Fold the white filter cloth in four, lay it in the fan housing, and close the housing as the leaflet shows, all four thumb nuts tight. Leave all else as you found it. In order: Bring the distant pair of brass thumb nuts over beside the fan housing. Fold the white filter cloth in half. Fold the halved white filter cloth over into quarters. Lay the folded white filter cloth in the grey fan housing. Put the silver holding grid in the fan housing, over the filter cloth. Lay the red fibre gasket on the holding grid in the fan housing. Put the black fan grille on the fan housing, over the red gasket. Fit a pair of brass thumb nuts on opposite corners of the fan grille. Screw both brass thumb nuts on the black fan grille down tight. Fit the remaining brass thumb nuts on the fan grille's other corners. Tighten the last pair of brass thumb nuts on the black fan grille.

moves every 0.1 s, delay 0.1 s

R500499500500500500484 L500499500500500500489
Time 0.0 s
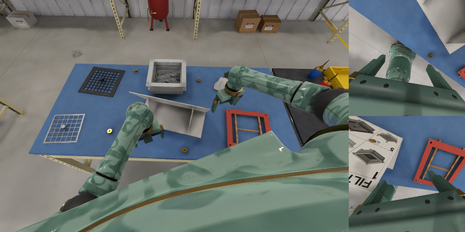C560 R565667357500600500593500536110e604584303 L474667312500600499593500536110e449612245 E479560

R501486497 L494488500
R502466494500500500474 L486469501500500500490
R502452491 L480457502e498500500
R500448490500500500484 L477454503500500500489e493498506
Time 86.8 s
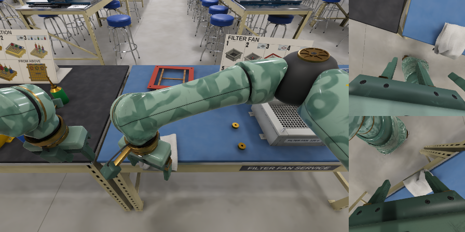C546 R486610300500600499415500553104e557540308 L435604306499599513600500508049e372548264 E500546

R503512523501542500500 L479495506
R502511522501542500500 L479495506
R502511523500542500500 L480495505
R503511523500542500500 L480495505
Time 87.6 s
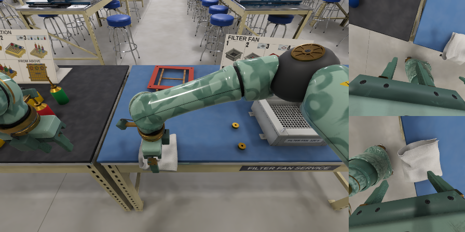C546 R488622316500599515500485599104e554539308 L420600310499599513600500508049e368547253 E500546

R500521498527499500500e479502497
R501520499527499500500e476511496
R501520498527500500500e478525496
R500519497527500500500e480538495
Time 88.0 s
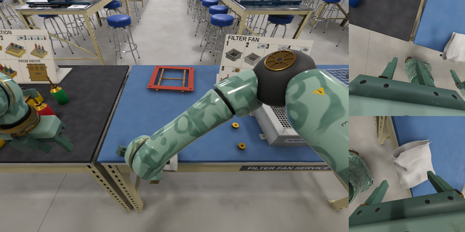C546 R488632316500586552499448586104e545543306 L420600310499599513600500508049e368547254 E500546

R499517497525500500500e483543493
R499510498516500500500e490529494
hold
R500500500501500500500
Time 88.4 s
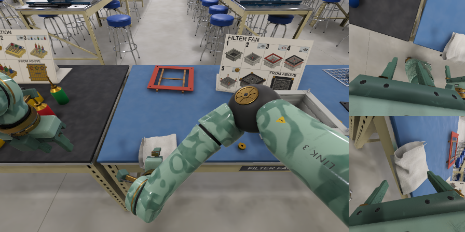C546 R488636315500571570500430571104e540555304 L420600310499599513600500508049e368547254 E500546

hold
R500501501
R500507506e506512500
R501514513e513522500
R501517518e516526499 L500499500
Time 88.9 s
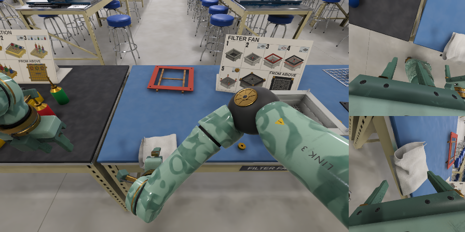C546 R487638317500571570500430571104e543560304 L420600310499599513600500508049e368547254 E500546

R500517519e515525497
R500517517e513524496
R500516516500499501491e511521495 L500500499
R501510514e507512497
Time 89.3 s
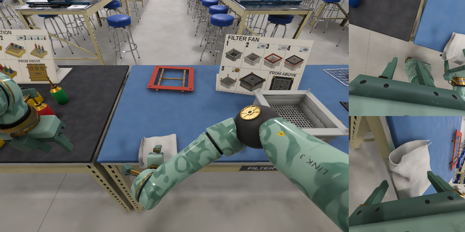C546 R487646325500571570500430571104e548570303 L420600310499599513600500508049e368546254 E500546

R500501510501500500471
R500495502
R500492495500500500479
R501491492
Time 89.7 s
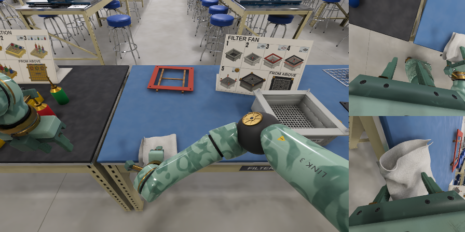C546 R487647328500571571500429571061e549570303 L420601310499599513600500508049e368547254 E500546

R500491491500500500490
R500491491500500500480
R500492491500500500472
R500493492
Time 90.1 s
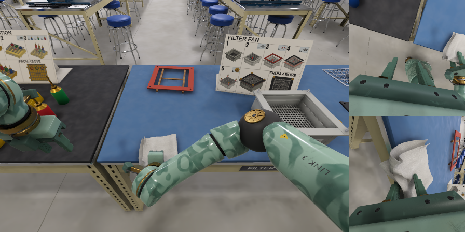C546 R488643324500571570500430571021e549569303 L420601310499599513600500508049e368547254 E500546

R500494494501500500493
R500497494500500500493
R500499495
hold
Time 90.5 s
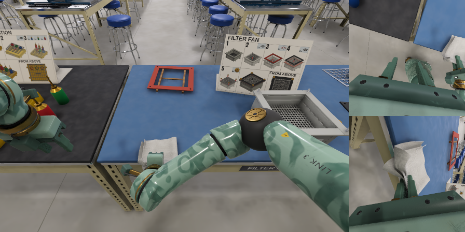C546 R488641321500571571499429571006e549569303 L420601310499599513600500508049e368547254 E500546

hold
hold
hold
R501488506492500500500
R501475512484500500500
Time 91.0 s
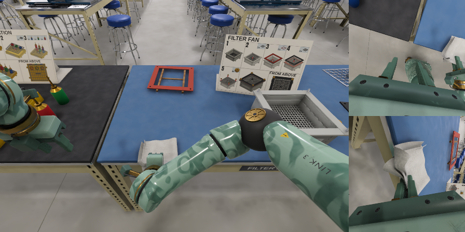C546 R488639322500574568499432574006e550567304 L420601310499599513600500508049e368547254 E500546

R500468515480500500495
R499468515480500500500
R499468514480500501500
R500467513480501501500
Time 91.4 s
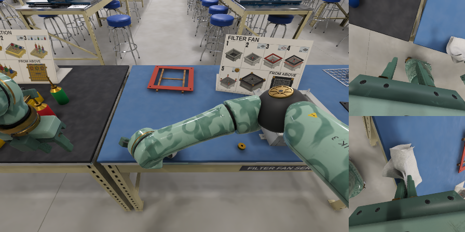C546 R487626328500590544499456590004e557556308 L420601310499599513600500508049e368547254 E500546

R500467512481500500500
R500466512481500500500
R500464511480500500500
R500462509481500500500
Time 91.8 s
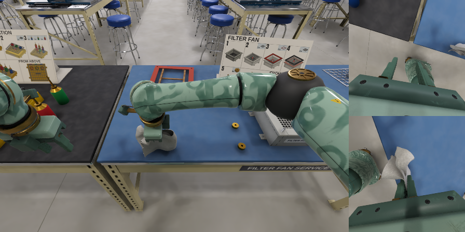C546 R488612334500599516500484599004e558548308 L420601310499599513600500508049e368547254 E500546

R500463507485500500500
R500464506490500500500
R500464505495500500500
R500463505
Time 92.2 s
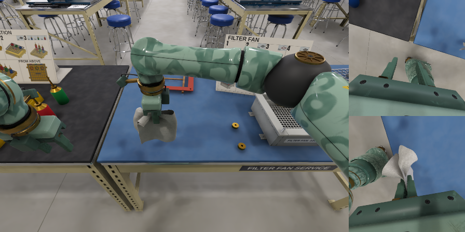C546 R487596337500600500499500600004e554540308 L420601310499599513600500508049e368547254 E500546

R500463505
R500462505
R500462505
R500464504
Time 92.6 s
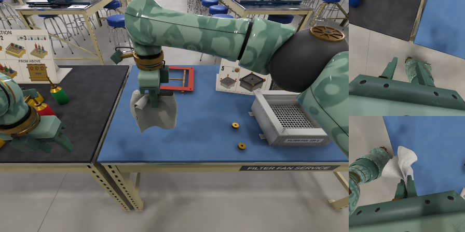C546 R487580339500600500499500600004e552530307 L420601310499599513600500508049e368547254 E500546

R501477502
hold
hold
R500500500
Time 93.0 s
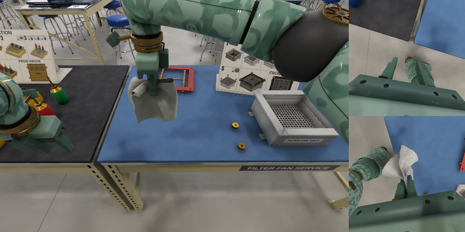C546 R488575340500600500499500600004e551527306 L420601310499599513600500508049e368547254 E500546

hold
hold
hold
hold
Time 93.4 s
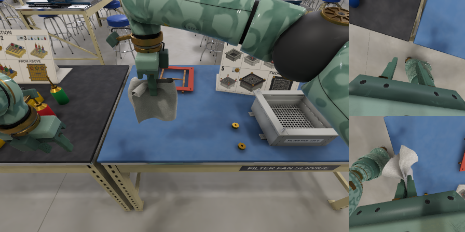C546 R487575340500600500499500600004e551527306 L420601310499599513600500508049e368547254 E500546

hold
hold
hold
hold
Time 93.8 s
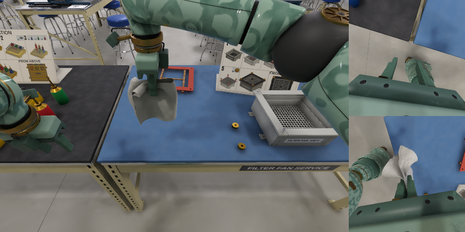C546 R487575340500600500499500600004e551527306 L420601310499599513600500508049e368547254 E500546

hold
hold
hold
hold
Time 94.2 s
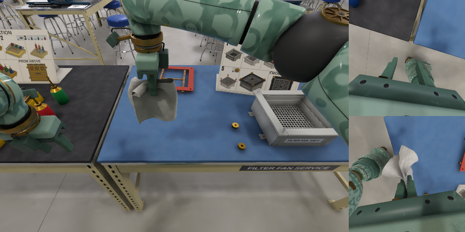C546 R487575340500600500499500600004e551527306 L420601310499599513600500508049e368547254 E500546

hold
hold
hold
hold
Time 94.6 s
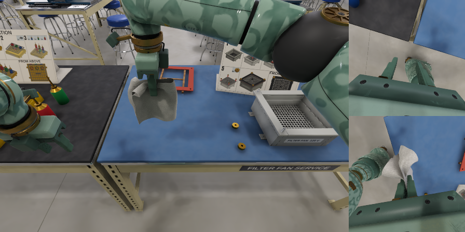C546 R487575340500600500499500600004e551527306 L420601310499599513600500508049e368547254 E500546

hold
hold
hold
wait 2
R500485499
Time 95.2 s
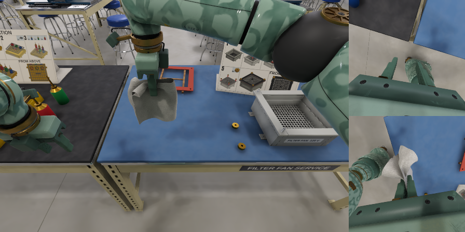C546 R487575340500600500499500600004e551527306 L420601310499599513600500508049e368547254 E500546

R500473499
R500478499
hold
hold
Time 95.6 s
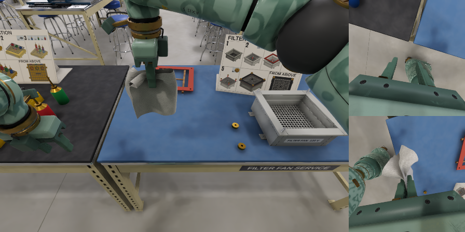C546 R487567340500600500499500600004e550523305 L420601310499599513600500508049e368547254 E500546

hold
hold
hold
hold
